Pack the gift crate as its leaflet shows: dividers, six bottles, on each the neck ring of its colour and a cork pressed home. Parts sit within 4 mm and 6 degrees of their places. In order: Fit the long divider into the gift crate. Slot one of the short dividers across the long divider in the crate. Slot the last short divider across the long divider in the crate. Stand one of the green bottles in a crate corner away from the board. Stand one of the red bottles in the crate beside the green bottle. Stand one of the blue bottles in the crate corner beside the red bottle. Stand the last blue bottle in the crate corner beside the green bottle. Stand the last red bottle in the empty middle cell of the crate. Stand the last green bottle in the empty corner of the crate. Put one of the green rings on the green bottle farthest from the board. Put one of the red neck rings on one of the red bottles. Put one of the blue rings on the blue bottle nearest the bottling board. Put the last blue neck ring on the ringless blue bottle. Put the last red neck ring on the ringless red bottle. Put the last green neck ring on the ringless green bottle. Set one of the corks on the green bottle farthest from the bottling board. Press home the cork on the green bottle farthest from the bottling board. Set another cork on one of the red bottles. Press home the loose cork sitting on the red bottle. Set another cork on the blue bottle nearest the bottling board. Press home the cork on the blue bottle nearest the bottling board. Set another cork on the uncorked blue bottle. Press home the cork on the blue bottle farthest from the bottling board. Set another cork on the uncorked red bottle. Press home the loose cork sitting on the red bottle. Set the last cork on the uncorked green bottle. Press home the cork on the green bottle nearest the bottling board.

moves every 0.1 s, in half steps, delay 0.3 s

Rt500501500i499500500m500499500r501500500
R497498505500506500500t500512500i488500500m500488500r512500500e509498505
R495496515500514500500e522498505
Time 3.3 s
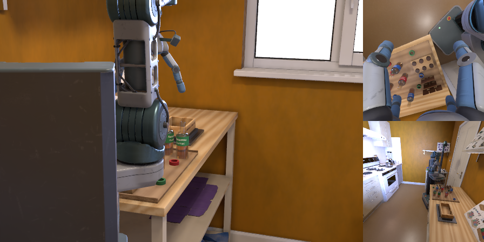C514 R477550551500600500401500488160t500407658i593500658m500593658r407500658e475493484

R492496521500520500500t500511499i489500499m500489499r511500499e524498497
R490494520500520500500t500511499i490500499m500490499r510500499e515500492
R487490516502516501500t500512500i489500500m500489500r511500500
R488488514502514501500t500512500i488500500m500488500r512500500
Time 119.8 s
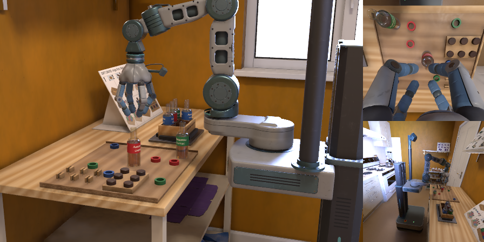C514 R462580607500600500412500453037t500472657i528500658m500528658r472500657e531493598

hold
hold
R501518503
R501536503
R499548502
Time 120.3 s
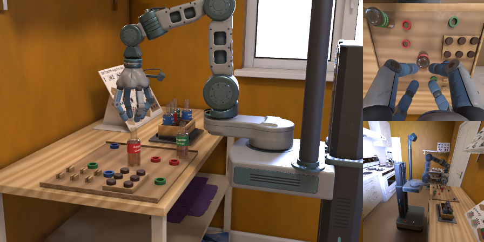C514 R461583605500600500412500453037t500472657i528500658m500528658r472500657e529493597

R500552500
R502544501
R502530501
R500516500
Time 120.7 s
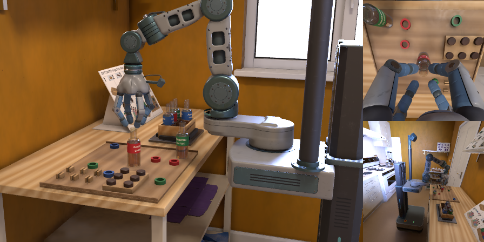C514 R461589606500600500412500453037t500472657i528500658m500528658r472500657e526493597

hold
R500500500
hold
Rt500504500i494500499m500494499r505500500
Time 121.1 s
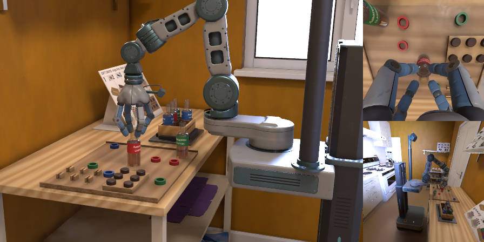C514 R461596606500600500412500453037t500472657i528500658m500528658r472500657e523494598

hold
Rt500505500i495500500m500494500r505500500
Rt500505500i496500500m500495500r505500500
Rt500505500i496500500m500495500r505500500
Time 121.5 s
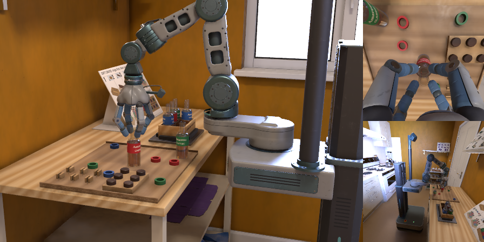C514 R461596606500600500412500453035t500473657i527500658m500527658r473500657e523494598

Rt500505500i495500500m500495500r505500500
Rt500505500i496500500m500495500r505500500
Rt500499500i501500500m500500499r502500500
Rt500504498i494500497m500492496r507500497
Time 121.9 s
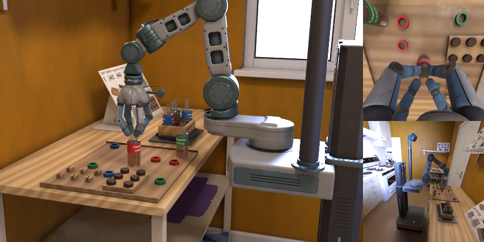C514 R461596606500600500412500453022t500480657i521500657m500520658r479500657e523494598

Rt500509495i486500493m500485492r513500493
R502496501t500511495i484500492m500483492r515500492
R502480505t500508496i488500494m500487494r512500494
R506458514r512500494
